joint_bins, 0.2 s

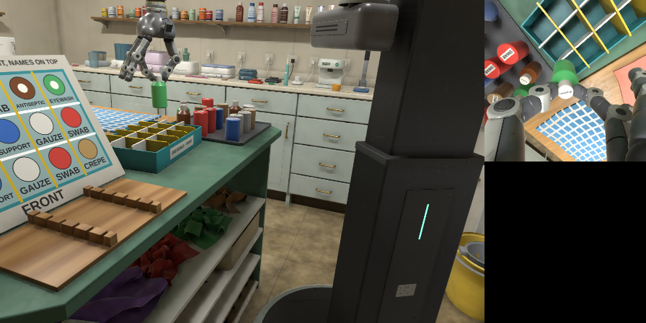R joints -39 56 30 77 -48 65 -52, 409 556 1008, -1 -1 -100, -36 93 0, 16, tips 0 -21 175, 30 97 176, 0 19 177, -30 100 174. Torso joints 911. Base. Camera -705 506 1109, 93 -19 -33, -19 -98 5

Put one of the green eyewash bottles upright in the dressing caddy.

120 135 125 120 127 128 135 3 128 128 128 128 128 128 128 128 128 128 128 128 128 128 128 128
